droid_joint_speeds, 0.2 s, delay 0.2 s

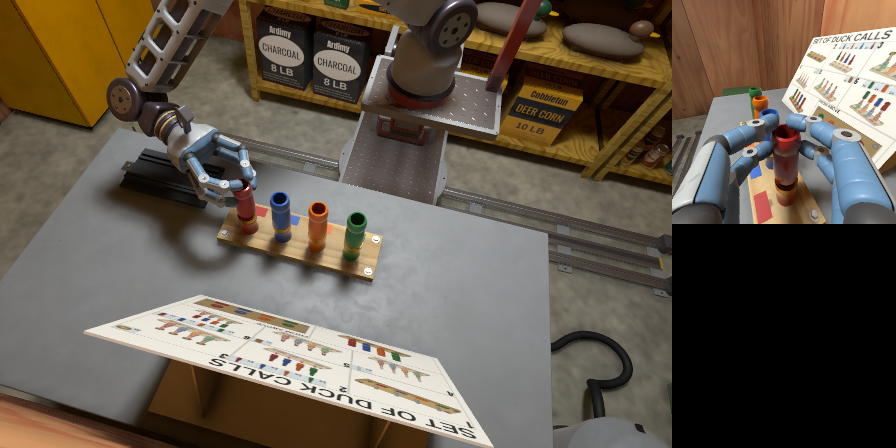R joints 49 53 84 63 100 -53, 806 -260 1009, 37 91 -18, 93 -38 2, 7, tips 18 -12 143, 18 11 143, -18 24 147, -18 -20 146. Torso joints 399. Camera 1188 -26 1583, -52 -8 -85, -26 96 6

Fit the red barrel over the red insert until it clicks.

[0.00, 0.02, 0.00, 0.00, -0.01, -0.01, 0.94, 0.000, 0.010, 0.000, 0.000, -0.005, -0.005, 0.000, -0.010, -0.005, 0.000, 0.010, -0.005, 0.000]
